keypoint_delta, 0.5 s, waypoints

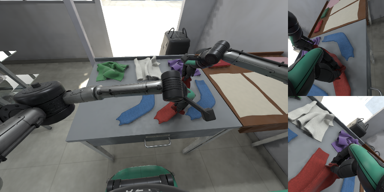R 234 376 443, 1 100 -3, -11 3 99, 0, tips 16 37 125, 22 52 126, 5 50 127, -12 47 122, -28 49 109. L 165 375 238, 2 100 1, -77 2 -64, 0, tips 13 -37 125, 18 -51 125, 3 -49 125, -12 -47 122, -27 -49 109. Base. Head -5 42. Camera 1266, 1 77 63, 100 -1 0

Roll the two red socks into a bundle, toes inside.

R482524503t502524490i498487495m500491496r500501500l500501500 L485522504496501498503501504t504477491i501513495m501507497r500500500l500499500 B500500500 E500501
